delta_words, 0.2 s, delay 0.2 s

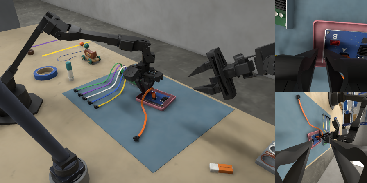R 167 371 636, -71 51 48, -38 -86 35, 40. L 12 523 819, -3 100 -3, 80 0 -60, 12. Camera 1350, -2 53 84, 100 3 0

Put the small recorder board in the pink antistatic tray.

R right 0 L left 2 up 4 near 2 tipleft 1 open 1
